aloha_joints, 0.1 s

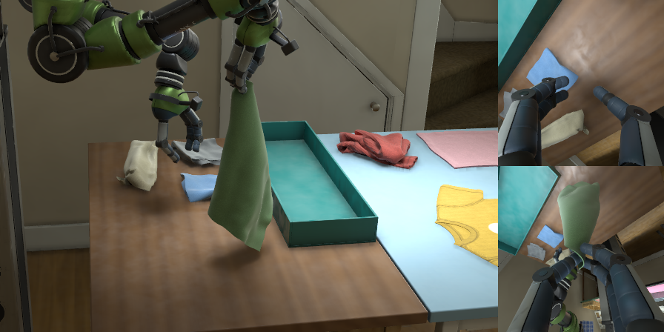R joints 14 -8 127 48 -103 143, 380 -183 364, -20 26 -95, -67 -74 -6, 0, tips 0 -4 146, 12 8 148, -12 4 147. L joints -34 -18 102 30 -84 67, 297 33 143, 26 0 -97, -74 -65 -19, 36, tips 0 27 145, 12 -26 147, -12 -26 146. Torso joints 835. Base. Camera 127 -1543 788, 18 90 -39, 98 -18 4
[-0.589, -0.322, 1.778, 0.529, -1.467, 1.174, 0.29, 0.000, 0.027, 0.145, 0.012, -0.026, 0.147, -0.012, -0.026, 0.146, 0.239, -0.139, 2.208, 0.835, -1.802, 2.493, 0.00, 0.000, -0.004, 0.146, 0.012, 0.008, 0.148, -0.012, 0.004, 0.147, 0.835, 0.000, 0.000, 0.000]

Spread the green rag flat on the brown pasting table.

[-0.602, -0.333, 1.788, 0.534, -1.434, 1.179, 0.28, 0.000, 0.026, 0.145, 0.012, -0.026, 0.147, -0.012, -0.027, 0.146, 0.239, -0.139, 2.208, 0.835, -1.802, 2.494, 0.00, 0.000, 0.011, 0.138, 0.012, -0.005, 0.142, -0.012, -0.007, 0.141, 0.835, 0.000, 0.000, 0.000]
